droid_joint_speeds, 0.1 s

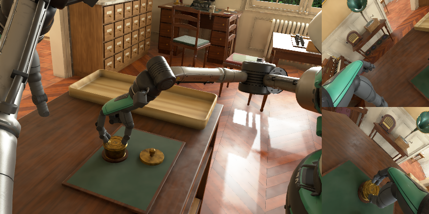R joints 80 42 -71 108 -129 74 -132, 552 -80 65, 0 0 -100, 96 27 0, 33, tips 16 23 125, 24 70 125, 7 71 126, -10 41 59, -22 41 53. L joints 98 40 -59 96 63 -97 47, 575 157 265, 0 0 -100, -100 0 0, 96, tips 15 12 123, 21 -106 124, 4 -106 125, -13 -107 122, -28 -104 102. Torso joints 221. Camera 187 412 483, 39 -80 -46, -88 -48 8

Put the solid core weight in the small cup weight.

[0.00, 0.00, 0.00, 0.00, 0.00, 0.00, 0.00, 0.62, 0.000, 0.000, 0.000, -0.010, -0.002, 0.000, 0.000, -0.017, 0.007, 0.000, 0.000, 0.000, 0.000, 0.000, 0.000, 0.00, 0.00, 0.00, 0.00, 0.00, 0.00, 0.00, 0.00, 0.000, 0.000, 0.000, 0.000, 0.000, 0.000, 0.000, 0.000, 0.000, 0.000, 0.000, 0.000, 0.000, 0.000, 0.000, 0.000]
